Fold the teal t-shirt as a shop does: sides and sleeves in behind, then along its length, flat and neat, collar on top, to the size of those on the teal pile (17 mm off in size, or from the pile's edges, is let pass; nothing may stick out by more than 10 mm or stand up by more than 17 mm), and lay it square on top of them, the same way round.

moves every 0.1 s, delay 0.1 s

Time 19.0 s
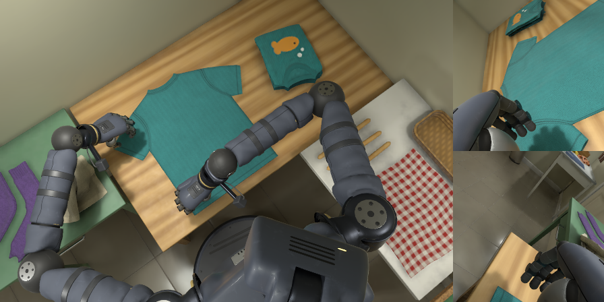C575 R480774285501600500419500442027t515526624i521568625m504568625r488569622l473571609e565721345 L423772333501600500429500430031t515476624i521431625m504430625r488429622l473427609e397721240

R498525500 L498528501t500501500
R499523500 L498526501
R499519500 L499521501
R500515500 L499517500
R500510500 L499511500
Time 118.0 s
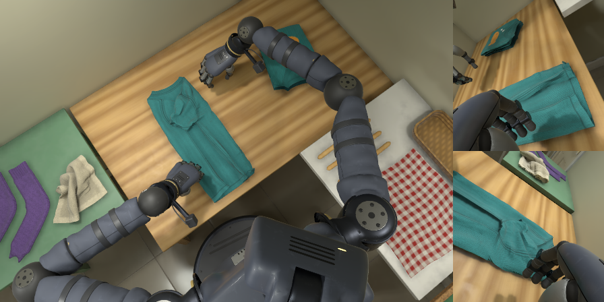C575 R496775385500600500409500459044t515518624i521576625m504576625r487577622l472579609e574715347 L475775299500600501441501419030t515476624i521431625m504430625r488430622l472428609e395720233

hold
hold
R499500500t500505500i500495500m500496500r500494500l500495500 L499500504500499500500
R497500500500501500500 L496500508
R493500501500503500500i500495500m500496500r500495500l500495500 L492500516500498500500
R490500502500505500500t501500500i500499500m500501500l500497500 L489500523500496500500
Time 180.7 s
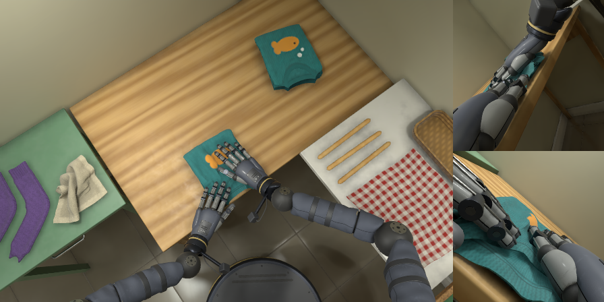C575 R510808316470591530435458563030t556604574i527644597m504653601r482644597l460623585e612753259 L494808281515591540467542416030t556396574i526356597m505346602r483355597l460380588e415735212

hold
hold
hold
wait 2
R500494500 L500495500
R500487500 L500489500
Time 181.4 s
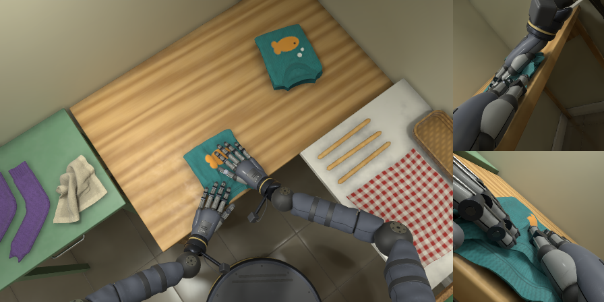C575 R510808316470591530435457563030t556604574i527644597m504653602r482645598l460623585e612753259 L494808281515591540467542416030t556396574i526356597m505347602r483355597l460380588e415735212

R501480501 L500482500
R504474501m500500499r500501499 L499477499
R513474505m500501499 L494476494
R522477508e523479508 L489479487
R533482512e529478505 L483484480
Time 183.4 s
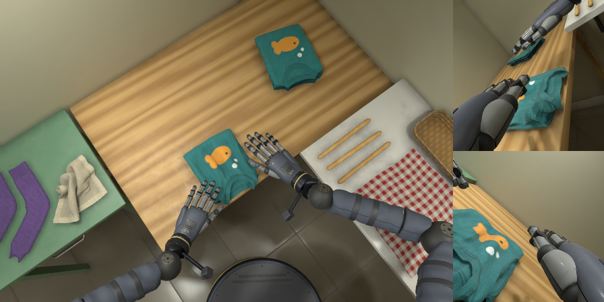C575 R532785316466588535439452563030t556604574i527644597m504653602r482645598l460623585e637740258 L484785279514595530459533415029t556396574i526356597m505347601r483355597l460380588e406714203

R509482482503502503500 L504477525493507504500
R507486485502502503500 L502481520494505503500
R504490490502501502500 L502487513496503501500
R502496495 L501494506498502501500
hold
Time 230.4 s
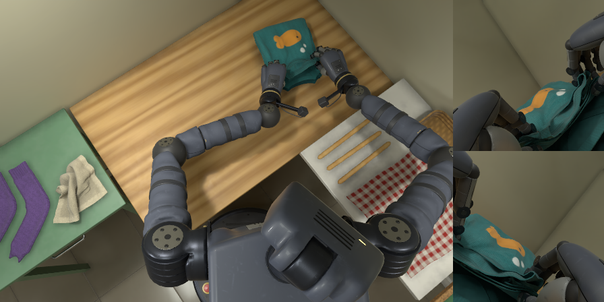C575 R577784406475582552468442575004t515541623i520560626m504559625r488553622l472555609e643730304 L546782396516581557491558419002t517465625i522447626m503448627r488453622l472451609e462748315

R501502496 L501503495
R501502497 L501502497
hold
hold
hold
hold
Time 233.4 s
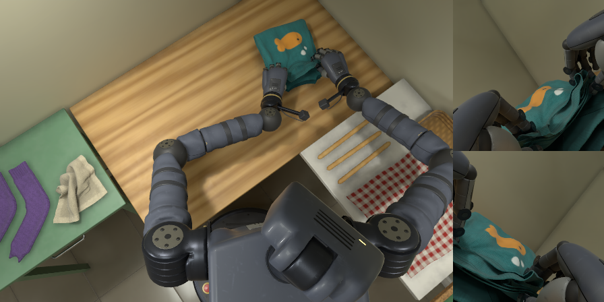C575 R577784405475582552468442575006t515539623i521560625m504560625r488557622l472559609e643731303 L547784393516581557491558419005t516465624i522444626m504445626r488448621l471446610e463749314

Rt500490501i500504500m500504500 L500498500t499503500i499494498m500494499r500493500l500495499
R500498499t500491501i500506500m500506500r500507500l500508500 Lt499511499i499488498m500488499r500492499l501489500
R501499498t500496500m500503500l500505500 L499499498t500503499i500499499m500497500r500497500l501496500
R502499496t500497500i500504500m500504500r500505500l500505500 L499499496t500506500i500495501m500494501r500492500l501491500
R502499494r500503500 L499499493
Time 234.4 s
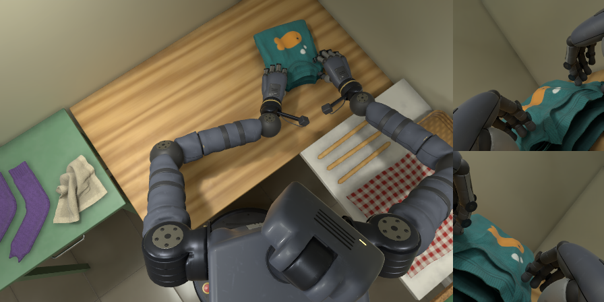C575 R580783399475582552468443575029t515525624i521569625m504569625r488570622l472571609e647729299 L546782387516581557491558419030t515475624i521431626m504430625r488431621l473428609e459750313

R504496489e508493493 L499496488
R503494492 L500494491
R502492495 L501492495
R502487496 L502486496
R502481495 L501480496
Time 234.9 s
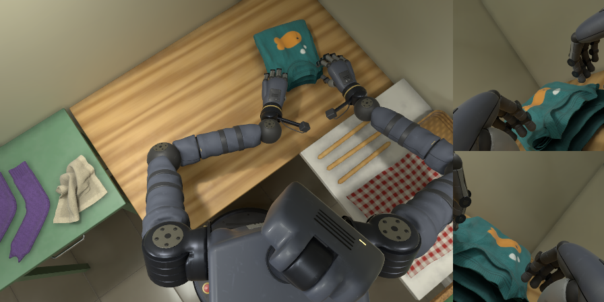C575 R581780395475582552468442575030t515525624i521569625m504569625r488570622l472571609e650727297 L546780383516581556491558419030t515475624i521431626m504430625r488431621l473428609e458751312

R501478497498500499500 L499477497497499501500e498489508
R501478500495501497500 L497478498494498502500e500486511
R502478504493501496500 L495478500493498503500
R505479506492501496500 L493479501492498503500
R507479507492501496500 L491479502491497504500
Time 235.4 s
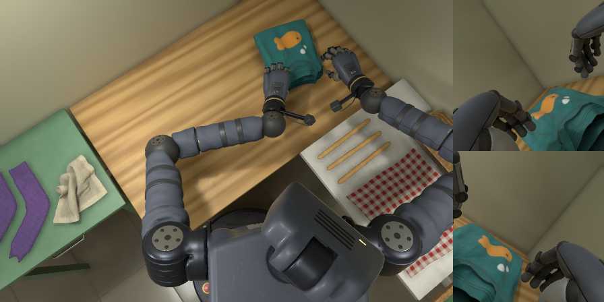C575 R582769395479586546467449580030t515525624i521569625m504569625r488570622l472571609e653713299 L544768382512586550492551414030t515475624i521431626m504430625r488430621l473428609e458745316

R509479508492501496500 L489480502491497504500
R511480510492502496500 L487481503491497504500
R511481511493502496500 L485483504492497503500
R509485510494501497500 L487487503494498503500e496487506
R506490507496501498500 L491492502496499502500e496489505
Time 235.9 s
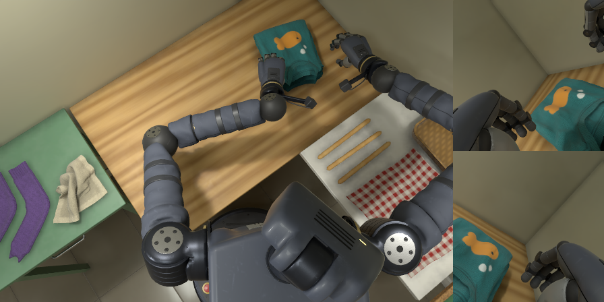C575 R588759400487593534466463586030t515525624i521569625m504569625r488570622l472571609e650694305 L538758383504593536494537407030t515475624i521431626m504430625r488430621l473428609e457738321

R503495503 L496496502e499494503
hold
R501500500 L500500500
hold
R499500501t500504500i500496500m500496500r500495500l500496500
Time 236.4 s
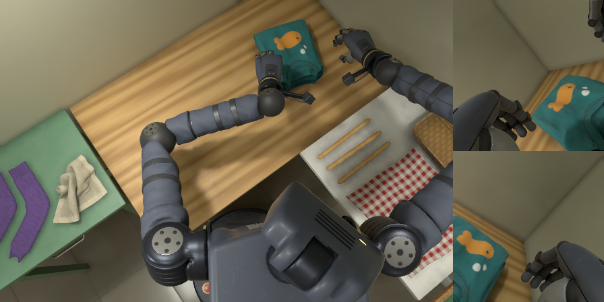C575 R589757401488594532466466588030t515525624i521569625m504569625r488570622l472571609e648688306 L536757383502594534494534406030t515475624i521431626m504430625r488430621l473428609e456735322

R495500504499500500500t500505500i500495500m500495500r500494500l500495500 L498500499
R490500509498501500500t500505500i500495500m500495500l500495500 L496500497501501500500
R481500517497501500500t501504499i500498499m500499499e481497520 L493500495502503500500
R473501525496502500500t501510497i500495498m500498499e473501527 L489501493502504499500
R467504529495503500500t500502500i500498500m500499500e465501531 L486502491503506499500
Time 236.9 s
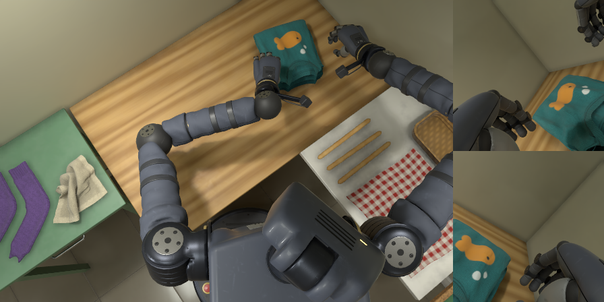C575 R584757406488595529467469589018t515531624i521563625m504564625r488564622l472566609e643686311 L534757382503593536491536407030t515475624i521431626m504430625r488430621l473428609e453736321

R465505531494503500500t501508498i500495499m500497499e461507532 L484502489503507499500
R468507530494503500500t501513496i500492498m500495499e462512528 L483501487504507499500
R472509526494503500500t499495502i500502501m500500501e463515525 L483501487504507499500
R476511523494503500500t499490503e463512521 L483501487504508499500
R479512521494503500500t499489503i500506502 L483501487504508499500
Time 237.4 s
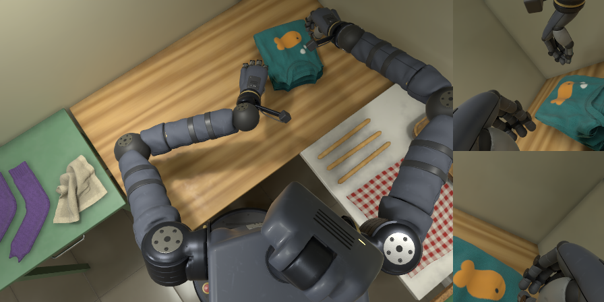C575 R567761421489598518472480594007t515538623i521559624m504561625r488564622l472566609e624690327 L526758376510591541480543412030t515475624i521431626m504430625r488430621l473428609e439737315

R482514517494504500500 L482501487504507499500
R486516514494504500500 L483501488504507499500
R490517510495503500500 L486501490503506499500
R494518507495503500500 L489501492502505499500
R497519504496502500500 L493500495502504500500
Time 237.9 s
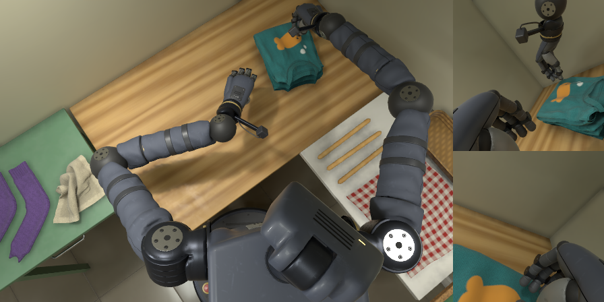C575 R559771429490599506478492597017t515531624i521563625m504563626r488564622l472566609e605701334 L517758369518587546470549418030t515475624i521431626m504430625r488430621l473428609e423737304

R499520501 L495500497
R500516500
R501512500 L500500499
R500510500
R500510500
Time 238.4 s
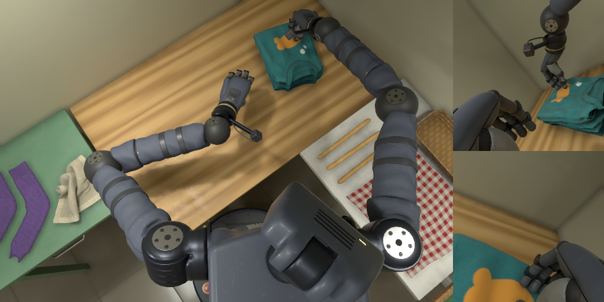C575 R559779429490599505479493597017t515531624i521563625m504563626r488564622l472566609e602706335 L515758369518587546468550419030t515475624i521431626m504430625r488430621l473428609e421736303

R500508500
R500507500
R500506500
R501506500m500501500
R500505500
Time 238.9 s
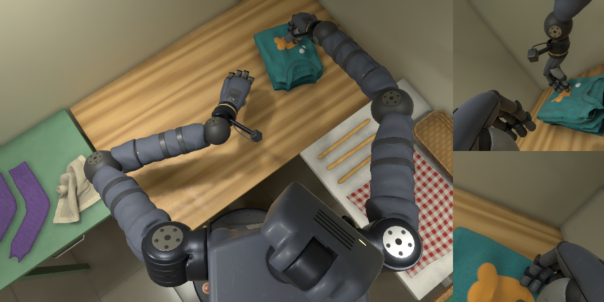C575 R559782429490599505479493597017t515531624i521563625m504562625r488564622l472566609e601709335 L515758368518587546468550419030t515475624i521431626m504430625r488430621l473428609e421736303

R500505500
Rt500499500
hold
Rr500499500
Ri500501500
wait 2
R500503499t500498501r500500499
R500504499m501501500
R500506500
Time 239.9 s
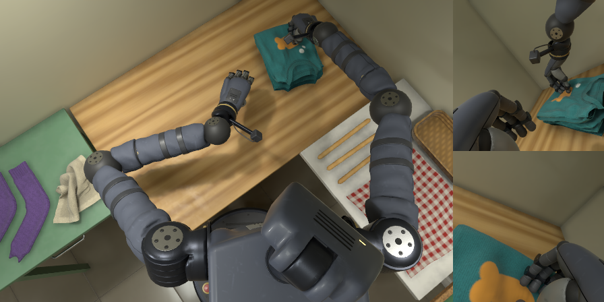C575 R559783429490599505479493597017t515531624i521563625m504563625r488563622l472566609e600710335 L515758368518587546468550419030t515475624i521431626m504430625r488430621l473428609e421736303

R500506500
hold
Rr499501501
Rm499501501
Rt500499500
Rm499501501
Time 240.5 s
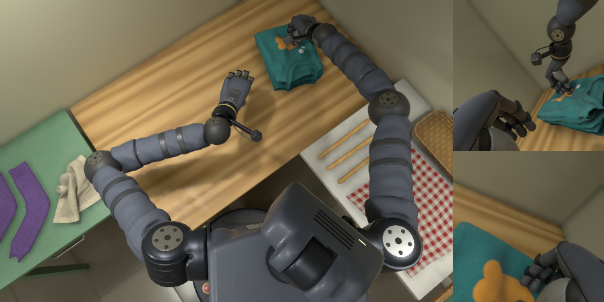C575 R559785429490599505479493597018t515531625i521563625m504563625r487564622l472566609e600711334 L515758368518587546468550419030t515475624i521431626m504430625r488430621l473428609e421736303

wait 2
R500496500r501500500
R500490499e503488501
R500483500
R500478499t500499500
R501479497t500500499m500499500
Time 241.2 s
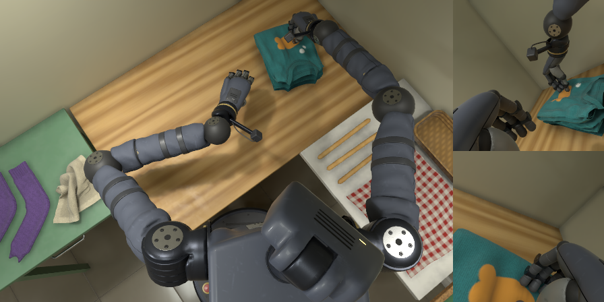C575 R559780429490599505479493597019t515530625i521563625m504564626r488564622l472566609e601708335 L515758369518587546468550419030t515475624i521431626m504430625r488430621l473428609e421736303

R502484494t500501500
R503491486m500499499
R504497479
R504505480
R503512487
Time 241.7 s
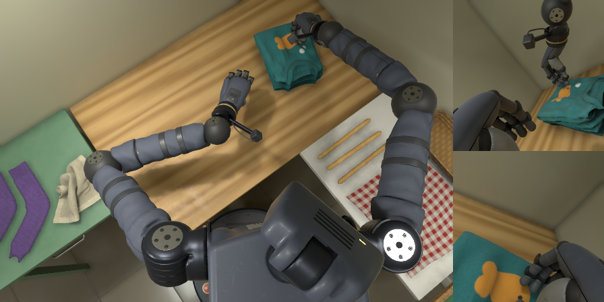C575 R561775421490599505479493597018t515531625i521563625m504563625r488564622l472566609e611698333 L516758369518587546468550419030t515475624i521431626m504430625r488430621l473428609e421736303

R501514495
R500513499e496505502
R499511500
R499509500
R500509499
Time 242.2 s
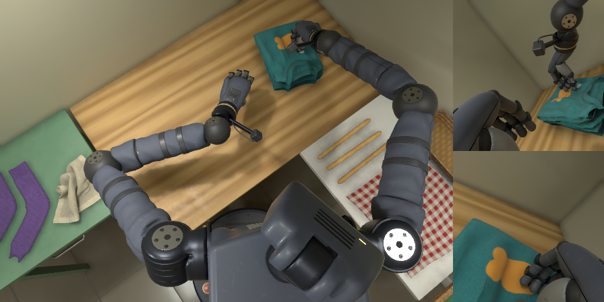C575 R561781420490599505479493597017t515531625i521563625m504563625r488564622l472566609e610700333 L515758369518587546468550419030t515475624i521431626m504430625r488430621l473428609e421736303

R501507500
R501506500
R500505500
R500505500
R500504500
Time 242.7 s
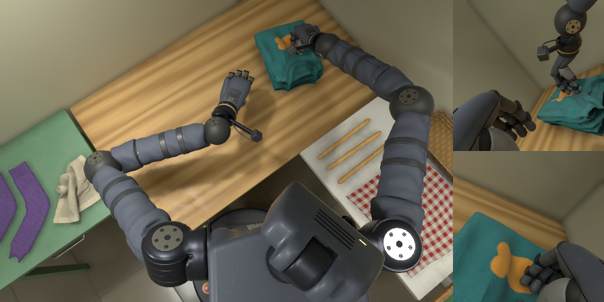C575 R561784420490599505479493597017t515531625i521563625m504563625r488564622l472566609e609703333 L515758369518587546468550419030t515475624i521431626m504430625r488430621l473428609e421736303

R500503500m501501501
Rt500499500r500499500
hold
hold
Rr499500500
hold
Rm499501501
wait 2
R500496500t499499499m500501500
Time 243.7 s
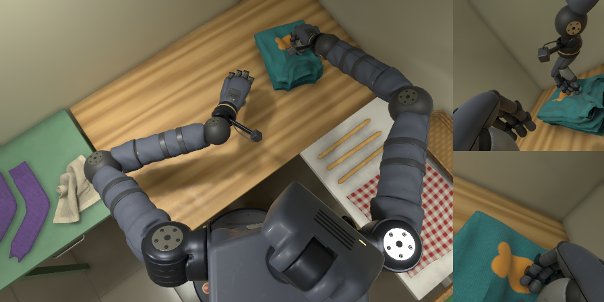C575 R561785420490599505479493597018t515531624i521563625m504563626r487563622l472566609e609703333 L515758368518587546468550419030t515475624i521431626m504430625r488430621l473428609e421736303

R500490500
R500481500r501500500
R500474500t500500501e506483499
R499478499500496500500t501503500i500498499m500498499r500494500l500494500e505488498 Le500499500
R496488499500491500500t501509498i500494499m500496499r500494500
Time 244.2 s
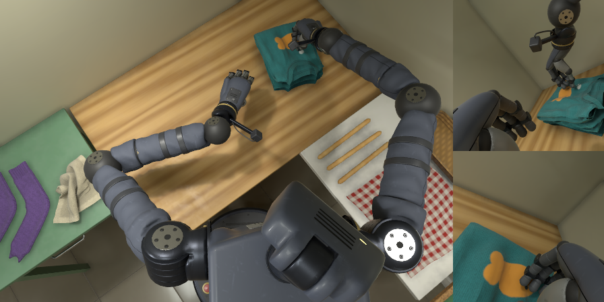C575 R561776420490599505478493597019t515530624i521563625m504564626r488563622l472565609e611699333 L516758369518587546468550419030t515475624i521431626m504430625r488430621l473428609e421736302

R493496499500488500500t501500500i500500501m501500500r500502500l501501500
R490497500500487500500t500497501i500502501m500501501
R486499499500487500500m500502500r500504500
R482499498500487500500
R476500497500490500500
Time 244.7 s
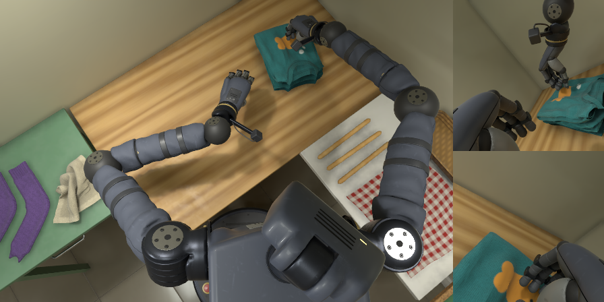C575 R554774420489599502455493589017t515531624i521563626m504563625r488563622l473565609e611703333 L516758369518587546468550419030t515475624i521431626m504430625r488430621l473428609e421736303

R471502497500494500500
R475507497500497500500
R483512498
R493513499
R498512499e495503501
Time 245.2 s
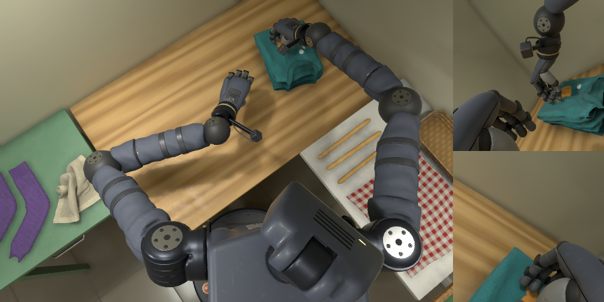C575 R544778418489599502450493586018t515530624i521563626m504563625r488563622l473565609e604706334 L515758369518587546468550419030t515475624i521431626m504430625r488430621l473428609e421736303

R501512500
R500510500
R499509500
R500508500
R500507500m500500501
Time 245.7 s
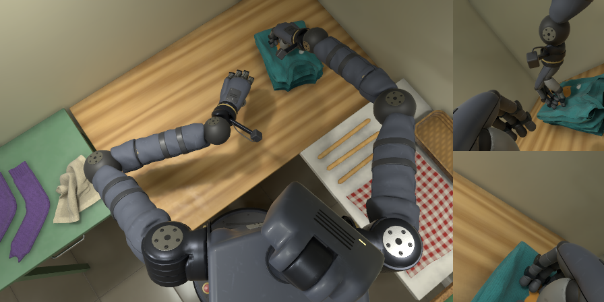C575 R544783418489599502450493586018t515530624i521563626m504563625r488563622l473565609e602709334 L515758369518587546468550419030t515475624i521431626m504430625r488430621l473428609e421736303

R500506500
R500505500
R501505500
Ri500500499m500501500
hold
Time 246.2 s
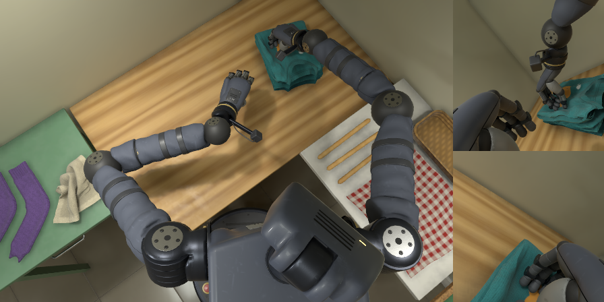C575 R544785418489599502450493586017t515531624i521563626m504563626r488563622l473565609e602711334 L515758368518587546468550419030t515475624i521431626m504430625r488430621l473428609e421736303

R500502500
Ri500501500
hold
hold
R500497500t499493500i500507501m500508500r500507500l500507500
R500492500t499492500i500508501m500509500
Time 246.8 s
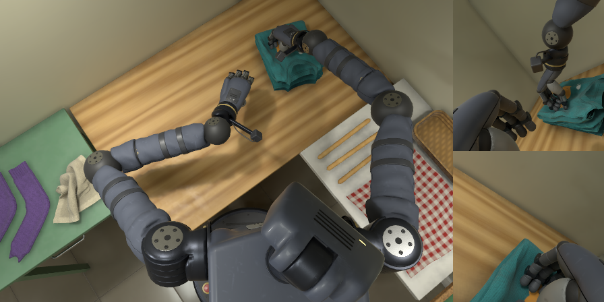C575 R544785418489599502450493586020t515530624i521565625m504564625r488565622l473567609e602711334 L515758369518587546468550419030t515475624i521431626m504430625r488430621l473428609e421736303

R500484500t500491500i500508500m500509500r500505500
R500478500t500494500i500503500m500503500
R500474499t500498500i500499500m500499500
R501474499502501501500t500502500m500497500
R504477498504503501500e512476498 Le499500500
